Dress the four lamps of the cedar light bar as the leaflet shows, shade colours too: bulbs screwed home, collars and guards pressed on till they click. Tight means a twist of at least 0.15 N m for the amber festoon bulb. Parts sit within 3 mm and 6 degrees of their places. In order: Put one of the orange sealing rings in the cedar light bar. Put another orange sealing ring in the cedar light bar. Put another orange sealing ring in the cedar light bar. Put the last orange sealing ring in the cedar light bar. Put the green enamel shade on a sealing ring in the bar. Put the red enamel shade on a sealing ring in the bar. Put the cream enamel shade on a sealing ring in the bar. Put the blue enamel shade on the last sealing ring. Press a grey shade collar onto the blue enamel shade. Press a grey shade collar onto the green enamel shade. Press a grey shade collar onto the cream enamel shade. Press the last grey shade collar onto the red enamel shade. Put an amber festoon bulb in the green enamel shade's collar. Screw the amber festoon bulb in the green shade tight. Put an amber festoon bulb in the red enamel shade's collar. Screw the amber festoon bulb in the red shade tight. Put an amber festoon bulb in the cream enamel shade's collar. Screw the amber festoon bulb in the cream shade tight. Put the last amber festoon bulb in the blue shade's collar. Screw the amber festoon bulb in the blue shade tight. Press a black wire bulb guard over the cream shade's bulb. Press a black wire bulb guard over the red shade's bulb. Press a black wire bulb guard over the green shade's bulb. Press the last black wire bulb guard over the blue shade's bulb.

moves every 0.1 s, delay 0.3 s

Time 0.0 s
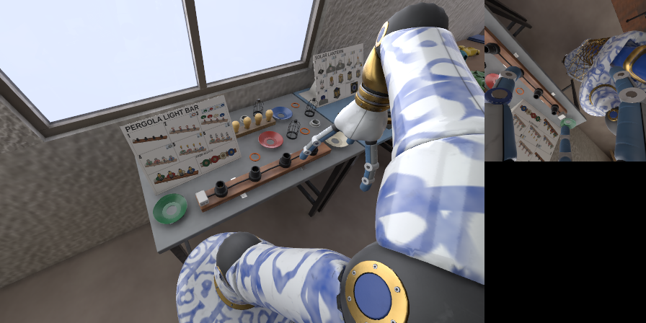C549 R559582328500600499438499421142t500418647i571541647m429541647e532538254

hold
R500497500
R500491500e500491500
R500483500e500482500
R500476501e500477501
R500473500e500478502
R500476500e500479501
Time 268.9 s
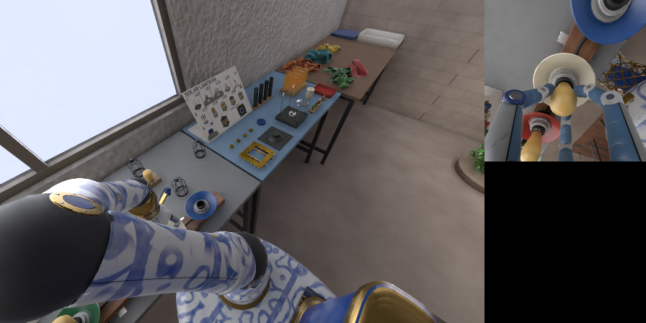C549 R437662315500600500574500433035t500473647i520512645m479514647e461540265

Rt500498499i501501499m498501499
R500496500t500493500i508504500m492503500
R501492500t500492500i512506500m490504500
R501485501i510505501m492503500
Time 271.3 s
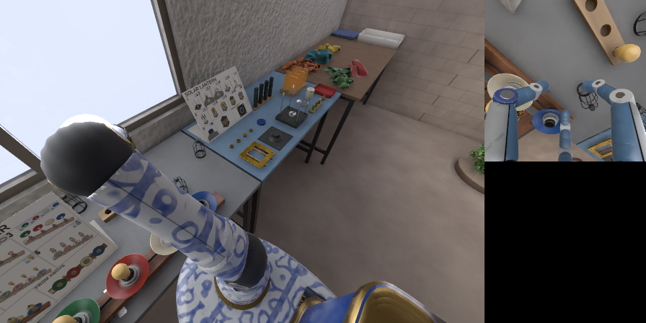C549 R413651354501600500518500598060t500462646i533519647m467519647e453546299

R486505523501456500500e494514521
R486505523500456500500e494515521
R486505523500456500500
R486505524501456500500
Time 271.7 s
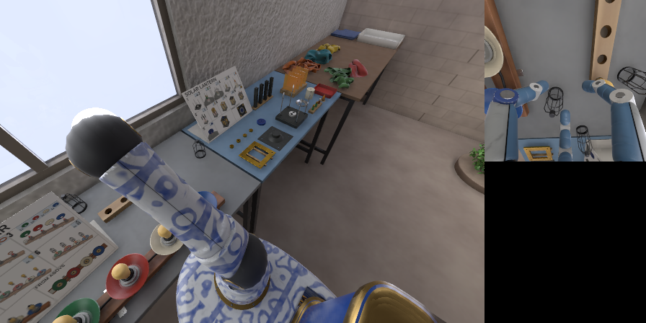C549 R407653364500600500454500589060t500462646i533519647m467519647e450552309

R486505525501457500500
R484507526500461500500
R483510529500468501500
R485513526501478501500
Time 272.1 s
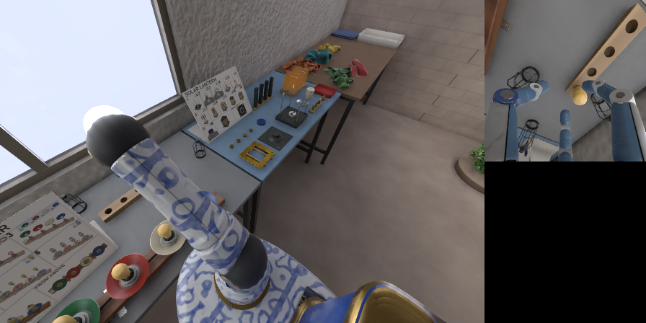C549 R401656374501600500409501542060t500462646i533519647m467519647e448559319

R490515517501489501500
R494513509
R497508504
R499503501500500500500
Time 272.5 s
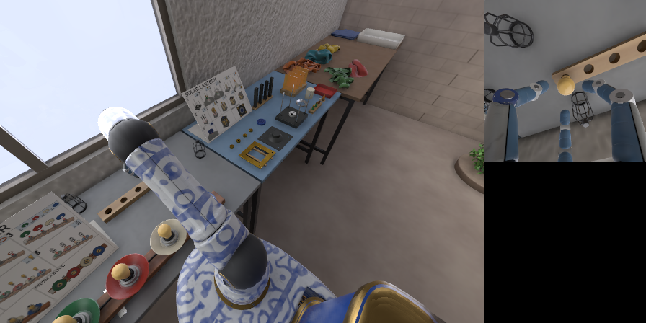C549 R395660385500600500400500502060t500462646i533519647m467519647e446571329

R500500500
hold
hold
R501505499501500500500
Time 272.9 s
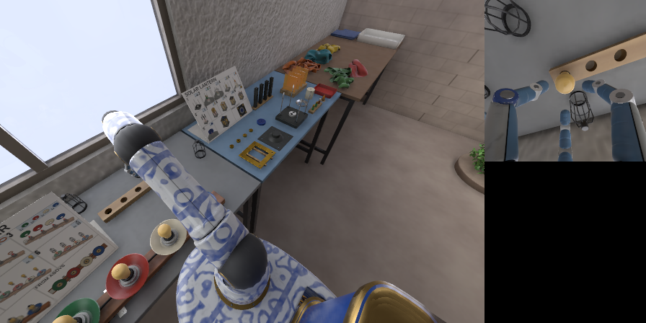C549 R393663387500600500400500501060t500462646i533519647m467519647e445573330

R501512498
R500518499
R500521500
R500521500
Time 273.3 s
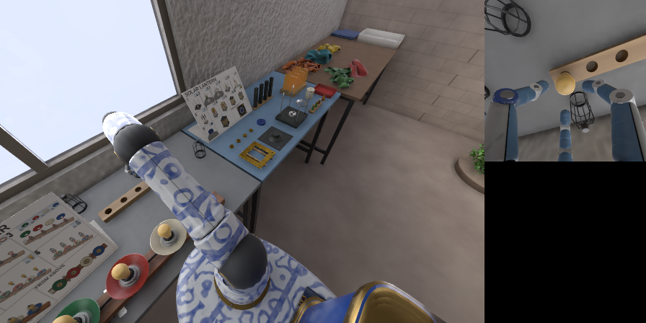C549 R394666386500600500400500501060t500462646i533519647m467519647e445573330

R500517500
R500510500
R500503500
hold
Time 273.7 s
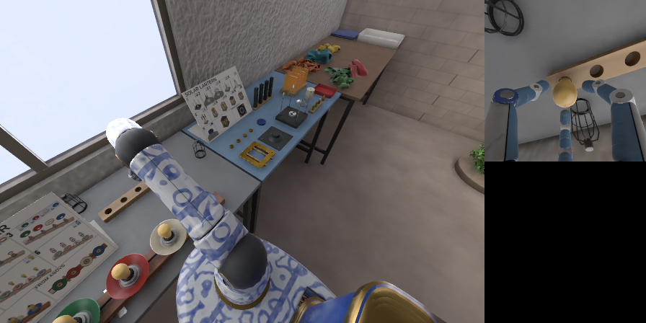C549 R394675386500600500400500501060t500462646i533519647m467519647e443578331

hold
Rt500502500i497498500m502499500
Rt500508500i493495500m507496500
Rt500512500i490493500m510494500
Rt500512500i489494500m510494500
Rt500502500i497498499m503498499
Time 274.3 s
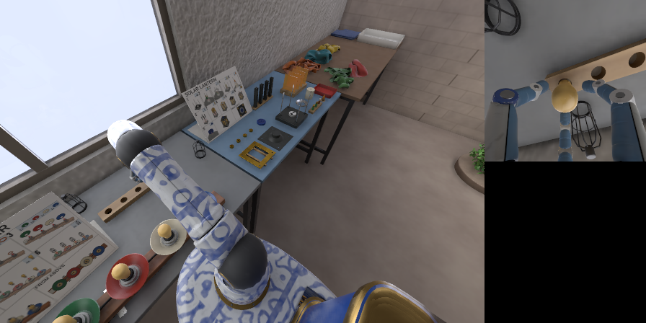C549 R394675386500600500400500501058t500463646i532519647m468519647e443578331

Rt500504498i492496497m507496497
Rt500509496i487492494m513493494
Rt500512496i485492494m515492494
Ri486492494
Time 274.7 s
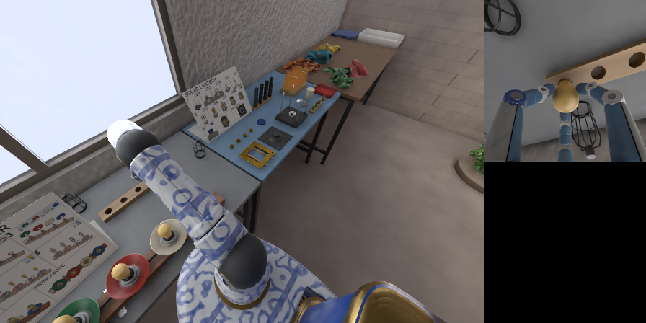C549 R394675386500600500400500501040t500472647i524514647m475514647e443578331

R500495500
R501490500
R504481498t500510496
R508474495500499500500
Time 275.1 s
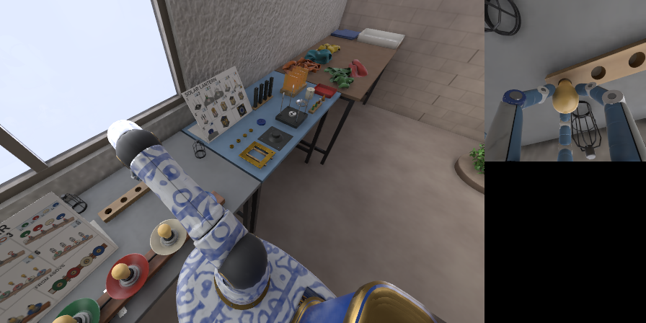C549 R394675386500600500400500501037t500474646i523513646m477513646e443578331

R517471490500494500500
R527472484500487500500
R537473478500475499500
R544474475500462499500
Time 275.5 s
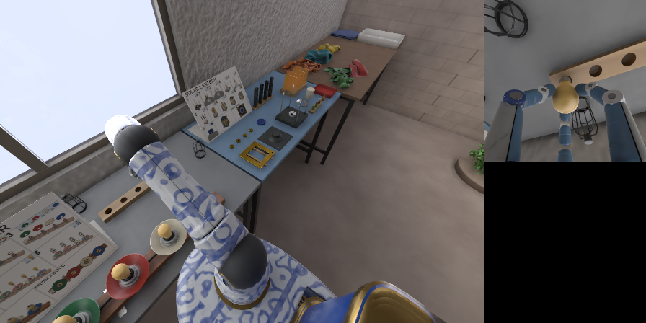C549 R396667385500600501400500499037t500474646i523513646m477513646e447568328

R547474473499455499500
R548474473499452498500e540463480
R548480472500450498500
R549487470500448498500
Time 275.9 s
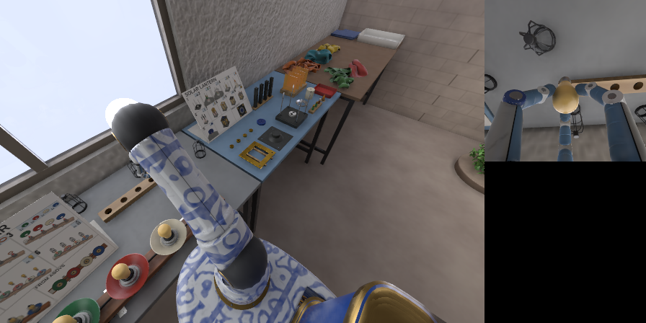C549 R412655375499600501410499457037t500474646i523513646m477513646e463549321

R551493471500447498500
R551497471500447498500
R550499471499450498500
R547500472499455498500
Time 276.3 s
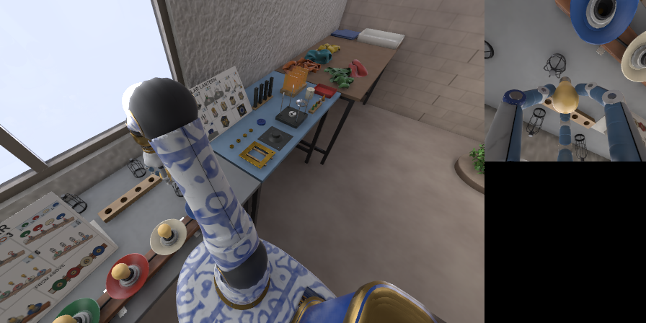C549 R433648363499600501463501407037t500474646i523513646m477513646e480536311

R540503476500468498500
R532506481500481499500
R521509488499491499500
R511511494
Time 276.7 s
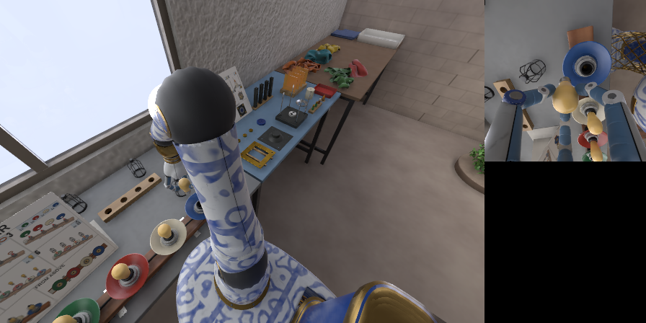C549 R453647351499600501531501405037t500474646i523513646m477513646e492531300

R505509498
R502504499
hold
hold
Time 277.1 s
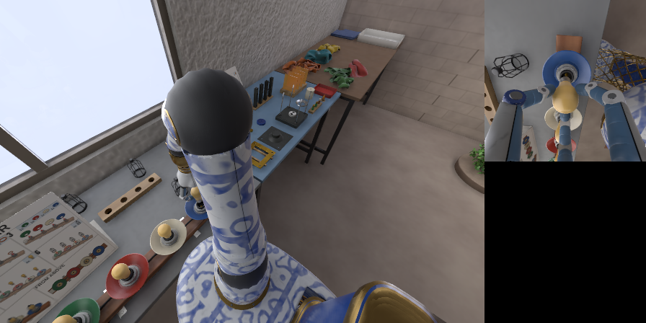C549 R461651346499600500542500409037t500474646i523513646m477513646e493530299

hold
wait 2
R499504500
R499508499
R499510499
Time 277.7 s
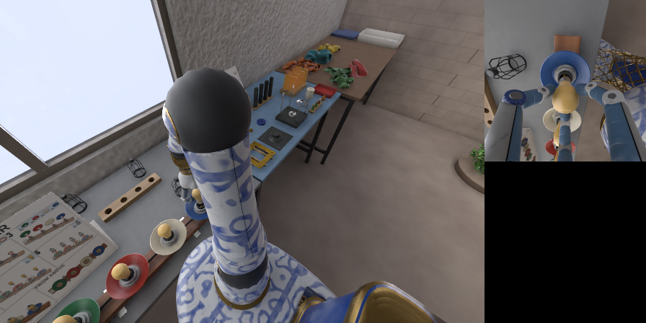C549 R461652346500600500542500409037t500474646i523513646m477513646e493530300

R500509500
R500508501
R500508501
R500507501
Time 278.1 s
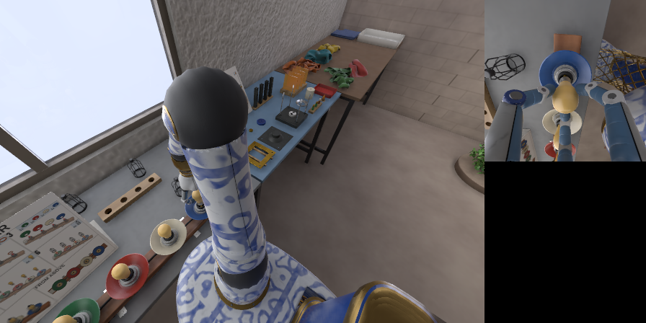C549 R461655346500600500542500409037t500474646i523513646m477513646e492531303

R501506500
hold
R500501500
hold
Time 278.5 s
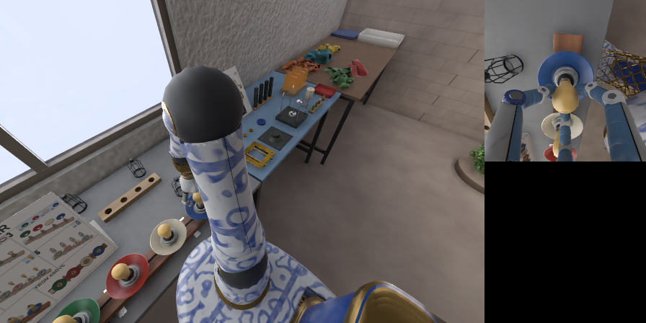C549 R461659346500600500542500409037t500474646i523513646m477513646e490532305

hold
R500501500500523500500
R500501500500546500500
R500501500500556501500
R500501500500557501500
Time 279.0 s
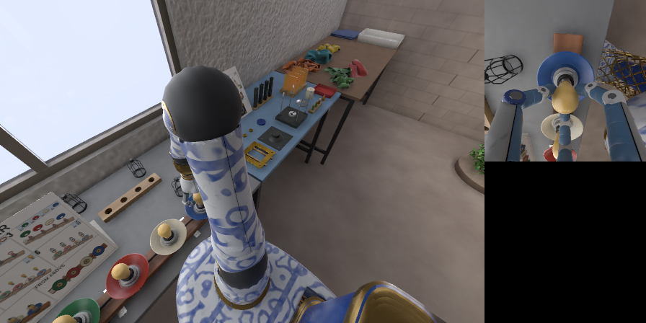C549 R461659346500600500530500405037t500474646i523512646m477513646e490532305

R500501500500557501500
R500501501500557501500
R500501501499557501500
R500501500499557501500m512492495
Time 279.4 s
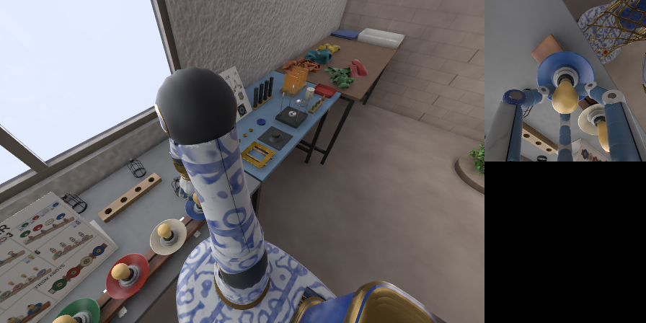C549 R461659346500600500450500413037t500474646i523512646m477513646e488532304

R500501500500557500500
R500501500500556500500
R500501501500556501500
R500501501500557501500
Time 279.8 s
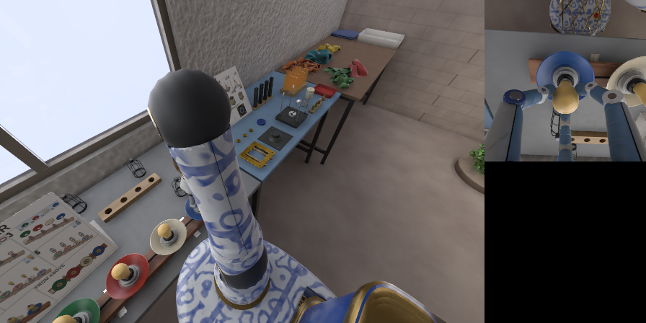C549 R461659346500600500402500479037t500474646i523513646m477513646e486532303

R500501501500557501500
R500501501500557501500
R500501501500557501500
R500501501500557501500e490502495
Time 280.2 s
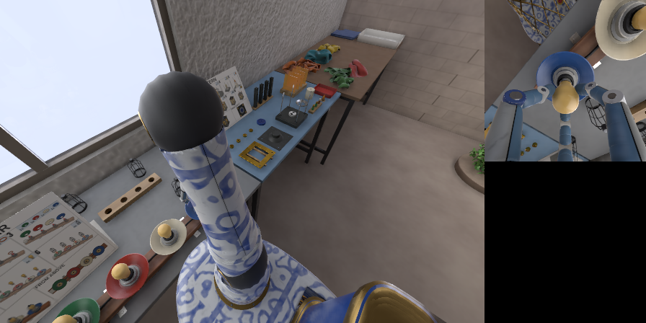C549 R461659346500600500419500558037t500474646i523512646m477513646e484532302

R500501501500557501500
R500501500500557501500
R500501500500557501500
R500501501500557501500
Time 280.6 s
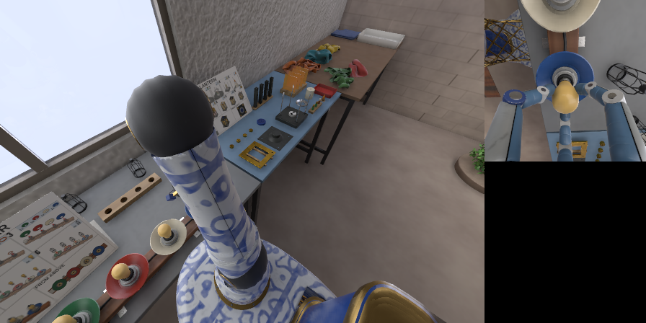C549 R461659346500600500489500599037t500474646i523512646m477513646e481533300

R500501501500557501500
R500501500500557501500
R501501500500557501500
R500501500500556500500
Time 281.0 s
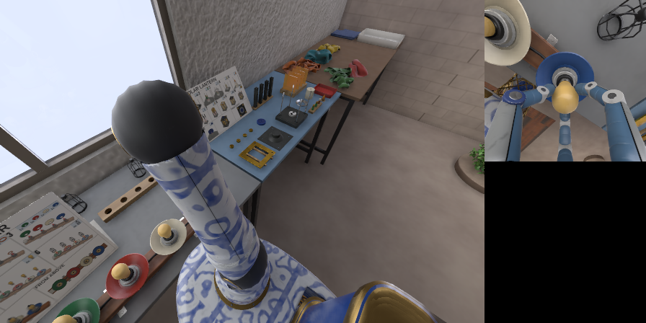C549 R461659346500600500566500575037t500474646i523512646m477513645e478533298

R500501500500556500500
R500501500500557501500
R501501500500557501500
R501501500500557501500e479508490
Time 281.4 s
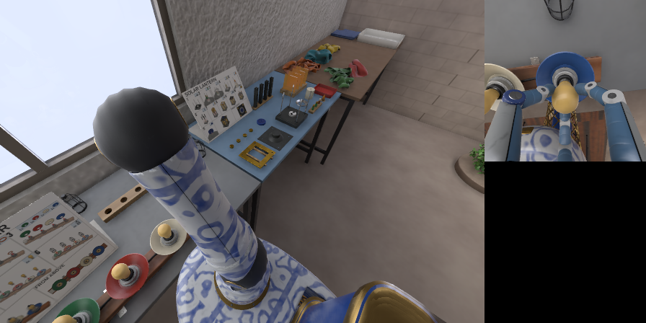C549 R461659346500600500600500502037t500474646i523512646m477513645e473534295

R500501500500557500500
R500501500500557500500
R501501500500557500500
R501502500500553501500e466520485
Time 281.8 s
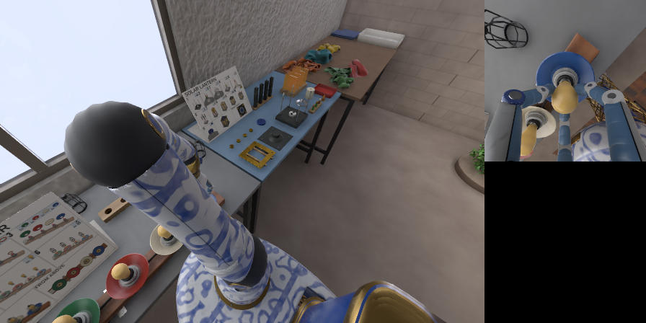C549 R461660346500600500568500427037t500473646i523512646m477512645e465537291

R500501500500533501500
R500501500500512500500
hold
hold
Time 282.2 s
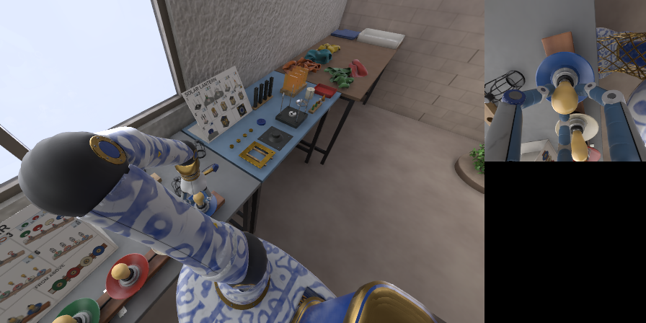C549 R461660346500600500506500400037t500473646i522512646m477512645e455543286

R500500500t500509497i491494497m509495497e494504497
R500499500t500503499i497498499m503498499e492506496
R500500500t500499500i501500500m499500500e492506497
R501501500500497500500t500499500i501501500m499501500e494504499
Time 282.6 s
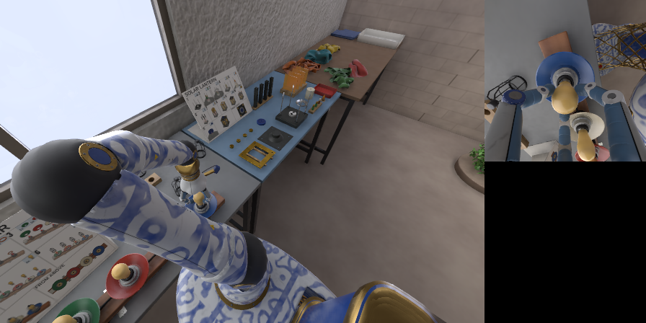C549 R461660346500600500504500400037t500473646i522512646m476512646e453544285

R500501500500478500500t500498500i501501500m499501500
R500501500500457500500t500498500i502501500m499501500
R501500500500447499500t500497500i502501500m498501500e527483513
R500499500500445499500i503502500m498501500
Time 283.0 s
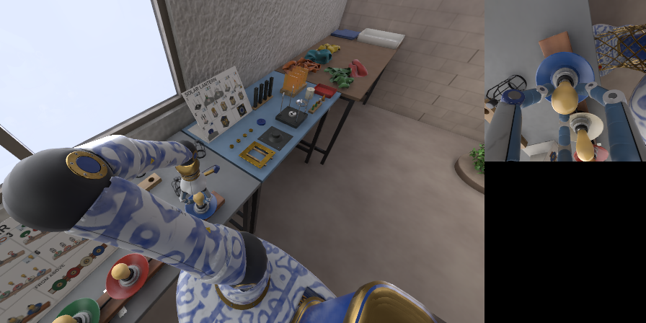C549 R461660346500600500517500401041t500472646i524513646m475513646e452545285

R499499501501445500500t500498500i503502500m498502500
R500500501501445500500
R501500500500446499500t500499500
R500500500500446499500m499501500
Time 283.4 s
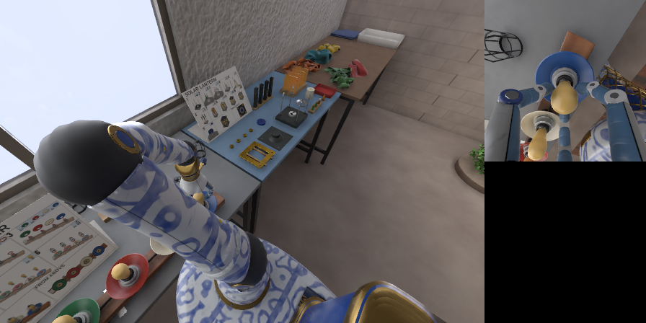C549 R461660346500600500583500444046t500469646i527515646m473514646e463538290

R499499500500445500500i501501500
R500499500500445500500
R500500500500445499500
R500500500500445499500
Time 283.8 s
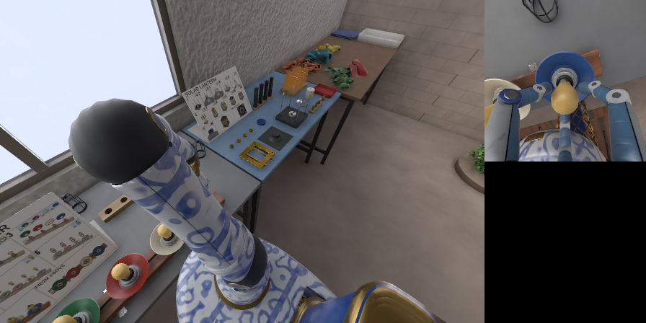C549 R461660346500600500597500522049t500468646i528516646m472516646e471535294

R500500501500446500500
R501500500500446500500
R500499500500445499500
R500499500500445499500
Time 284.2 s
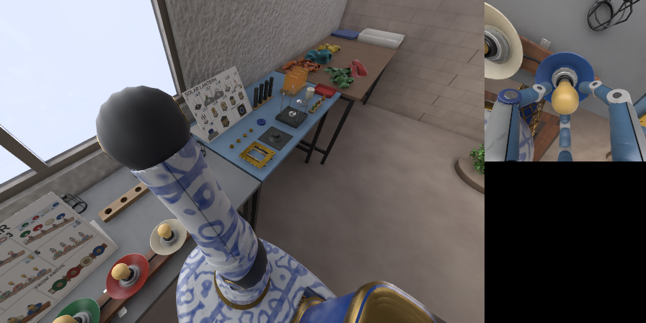C549 R461660346500600500550500586050t500468646i529517646m471516646e476534298

R500500500500446499500
R500500500500446500500
R500500500500445500500
R500500500500445499500
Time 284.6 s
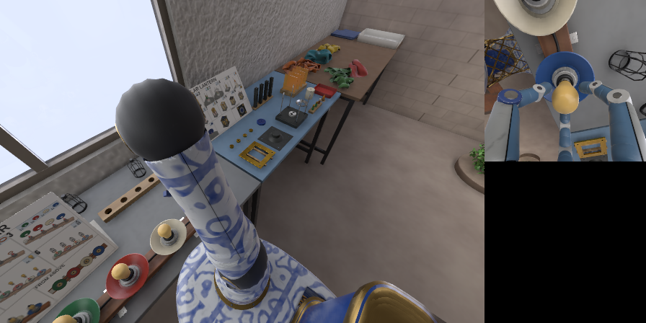C549 R461660346500600500472500596050t500468646i529517646m471516646e480533300

R500500500500445499500
R500500500500445499500
R500500500500445499500
R500500500500445499500
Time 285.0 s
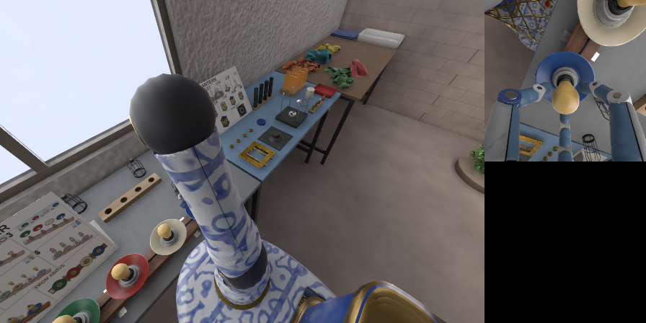C549 R461660346500600500410500544050t500468646i529517646m471516646e483532302

R500500500500445499500
R500500500500446500500
R500499500500446500500
R500499500501445499500
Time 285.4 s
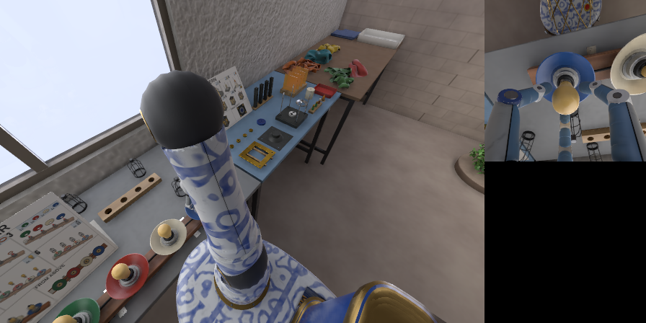C549 R461660346500600500406500465050t500468646i529517646m471516646e485532303

R500500500501445499500
R500500500500445500500e502500501
R500500500500445500500
R500500500500449499500
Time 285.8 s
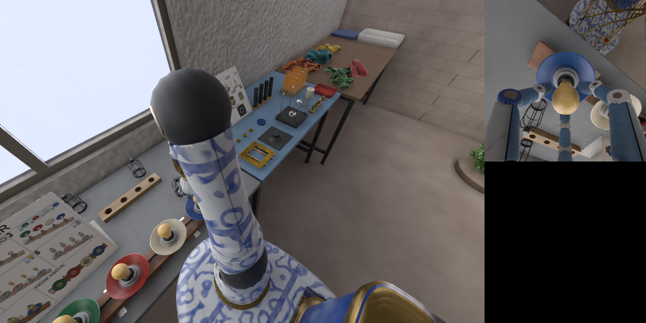C549 R461660346500600500462500408050t500468646i529517646m471516646e488532305

R500500500500468499500
R500500500500488500500
hold
hold
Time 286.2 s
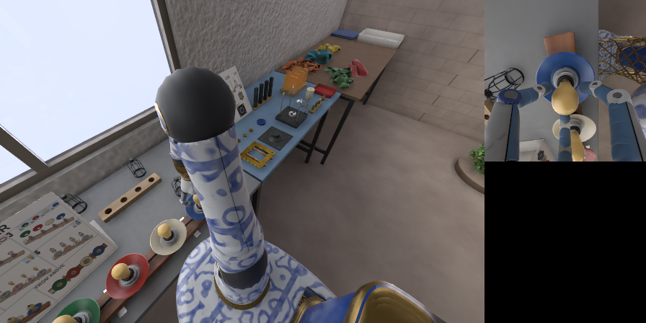C549 R461660346500600500528500404050t500468646i529517646m471516646e488532305

Rt500502500i498499500m502500500
Rt500507500i493496500m506497500
Rt500500501i499499500m501500500
Rt500504499i494496498m506496498
Rt500503500i498499500m502499500
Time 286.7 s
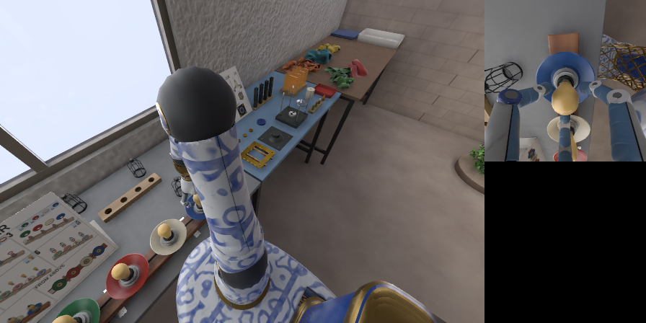C549 R461660346500600500530500405046t500470646i527516646m473516646e489532306

Rt500505500i497498501m503498501
Rt500499501i502501501m498501501
Rt500503499i495497498m505497498
Rt500507497i489494495m511494495
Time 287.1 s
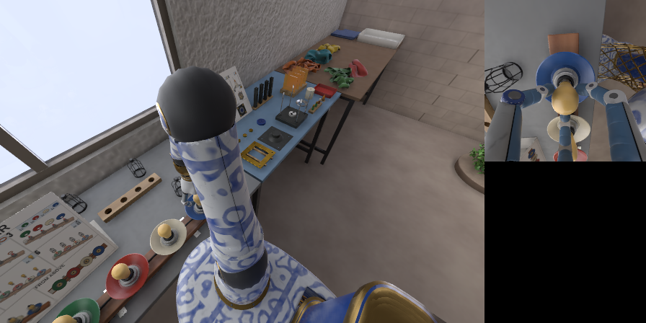C549 R461660346500600500530500405039t500473647i524514647m476514647e489532305

Rt500511496i486492494m514492494
R500499500500504500500t500510496
R500499500500523500500
R500499500500544501500
R500499500500554501500t500508497i489495496m510493496
R500499500500556501500t500509496i487494495m511492495
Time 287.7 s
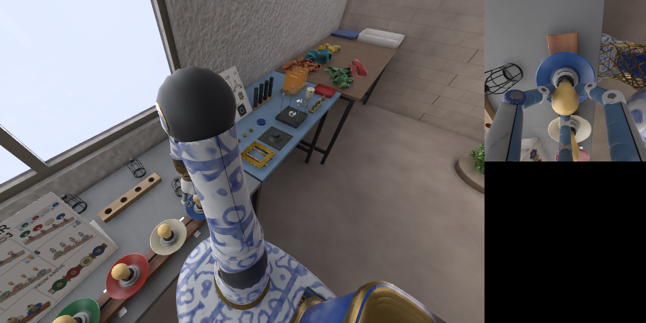C549 R461660346500600500516500401036t500474646i522512646m478513646e488532305

R500499500500556500500
R500499500500556500500
R500499501500556501500
R500499501500556501500
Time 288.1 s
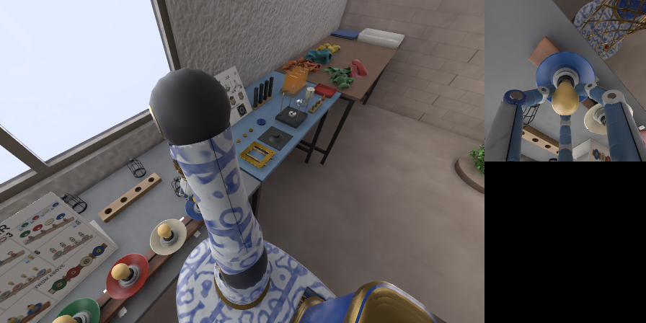C549 R461660346500600500439500421036t500474646i522512646m477513646e486532304

R500499501500556501500
R500499501500556501500
R500499500500557501500
R500499501500557501500
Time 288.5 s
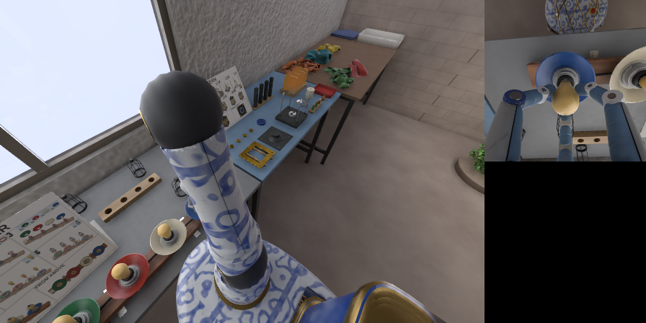C549 R461661346500600500400500491036t500474646i523512646m478513646e484533303

R500499501500556501500
R500499501500556501500
R501499500500556501500i486495495
R501499500500556501500e491501493
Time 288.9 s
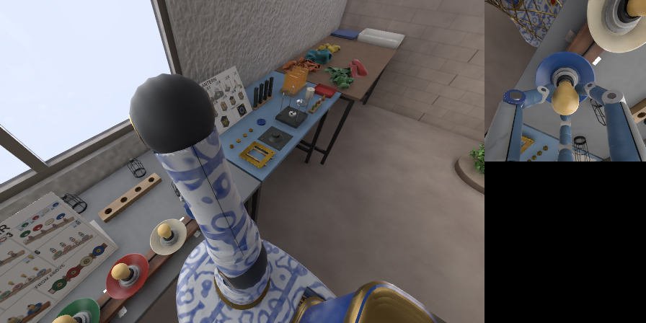C549 R461661346500600500427500569036t500474646i523512646m478513646e481533301

R501499500500556501500
R500499500500556501500
R501499500500556501500
R501499500500556501500
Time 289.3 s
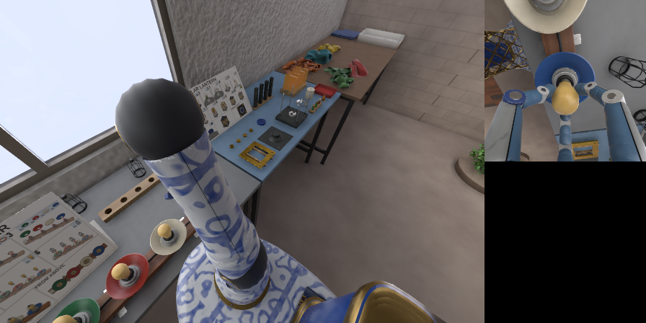C549 R461661346500600500502500600036t500474646i523512646m478513646e478533299

R501499500499556500500
R501499500499556500500
R500499500500556501500
R501499500501556501500
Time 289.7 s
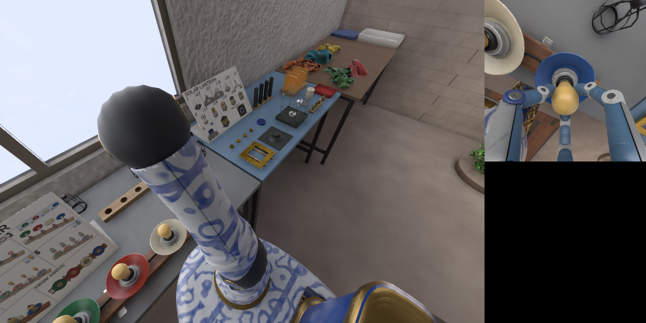C549 R461661346500600500576500566036t500474646i523512646m478513646e473534297

R501499500500556500500e482507489
R500499500499555500500
R500499500500555500500
R500499500500556501500
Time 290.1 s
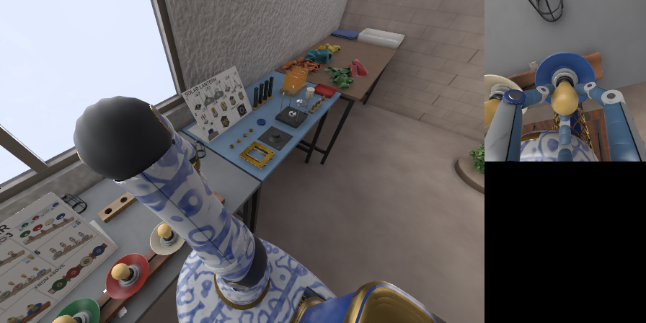C549 R461661346500600500599500488036t500473646i522512646m477512646e467536293

R500499499500556501500
R500499500500556500500
R500499500500556500500
R500499500500552500500e472520486
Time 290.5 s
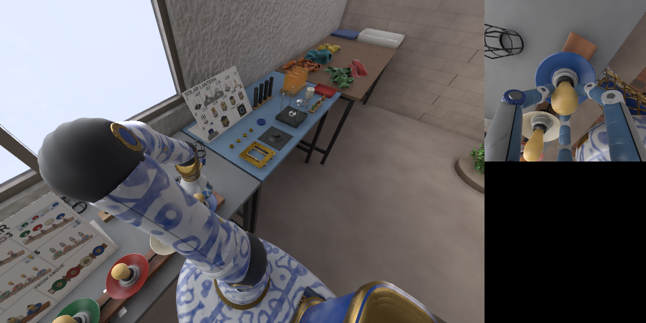C549 R461661346499600500558500418036t500474646i522512646m477512646e458541289

R500499500500532500500
R500499500500512500500
hold
Rt500507498i490496495m509493496
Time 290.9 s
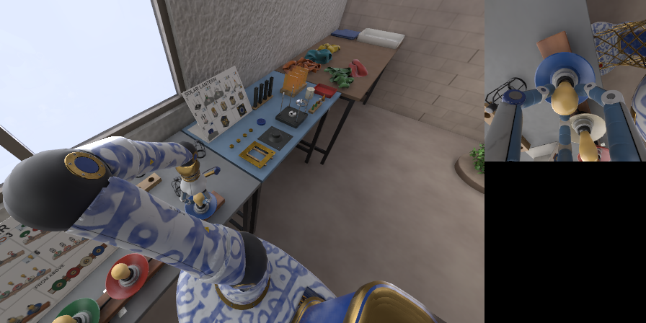C549 R461661346500600500493500400036t500474646i522512646m477513646e448548284

Rt500506498i492497496m507494497
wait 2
R501498500
Rt500508498i489496496m509493496
Rt500509497i488495495m511492495
Rt500510496i488494494m512492494
